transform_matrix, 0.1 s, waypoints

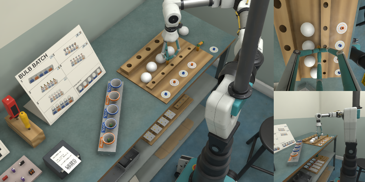R 461 -286 72, -1 0 -100, -80 59 1, 2, tips 0 -7 199, 6 4 200, -7 4 200. Base. Camera -160 900 1488, 35 -50 -79, -82 -57 0
matrix: -0.594 -0.804 -0.007 0.461 -0.804 0.594 0.003 -0.286 0.002 0.008 -1.000 0.072; gripper: 0.002; thumb: 0.000 -0.007 0.199; index: 0.006 0.004 0.200; middle: -0.007 0.004 0.200
base: 0.000 0.000 0.000

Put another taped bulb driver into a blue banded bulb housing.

matrix: -0.594 -0.805 -0.006 0.466 -0.805 0.594 0.002 -0.259 0.002 0.006 -1.000 0.106; gripper: 0.000; thumb: 0.000 -0.002 0.197; index: -0.002 -0.001 0.197; middle: 0.002 -0.001 0.197
